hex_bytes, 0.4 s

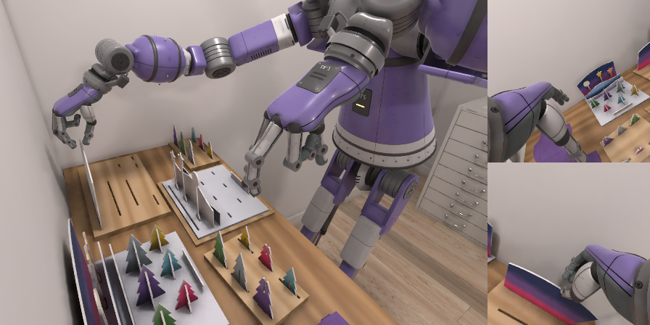R -394 332 634, -8 100 -4, -85 -9 -53, 13, tips 15 33 124, 24 61 125, 7 60 125, -10 40 66. L 65 201 319, 0 100 0, 84 0 54, 96, tips 15 12 123, 23 -106 124, 6 -106 125, -10 -41 66. Base. Camera 1337, 1 52 86, 100 -3 0

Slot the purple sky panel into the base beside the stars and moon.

7FF7AE956800800800DDC800800800800800800800800800800800800800800800800800800000800800800800800800800800800800800800800800800
